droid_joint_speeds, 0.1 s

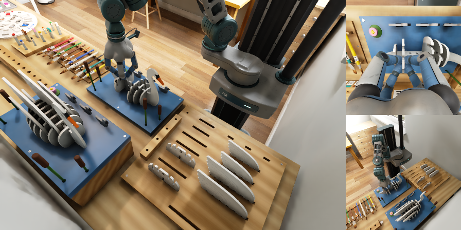R joints 91 -60 25 92 -1 63 -75, 412 -378 957, 0 1 -100, 71 70 1, 8, tips 0 -14 155, 13 0 155, 0 13 156, -14 0 156. Torso joints 583. Base. Camera 802 110 1491, -52 -31 -80, -59 81 7

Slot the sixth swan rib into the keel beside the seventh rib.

[0.00, 0.00, 0.00, 0.00, 0.00, 0.00, 0.00, 1.00, 0.000, -0.040, 0.030, 0.080, 0.010, 0.050, 0.000, 0.100, 0.060, -0.100, 0.010, 0.050, 0.000, 0.000, 0.000, 0.00]
